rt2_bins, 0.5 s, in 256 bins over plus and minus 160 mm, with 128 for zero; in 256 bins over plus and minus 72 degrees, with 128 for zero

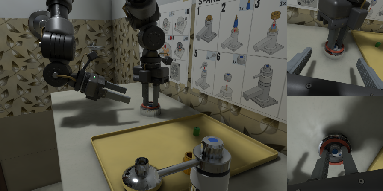R 615 -110 38, 0 0 -100, 34 -94 0, 27. L 536 -70 71, 83 -41 -38, -44 -90 0, 96. Camera 210 -609 264, 57 76 -30, 80 -60 -1

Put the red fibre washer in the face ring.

0 128 128 118 128 128 128 188 128 128 128 128 128 128 32
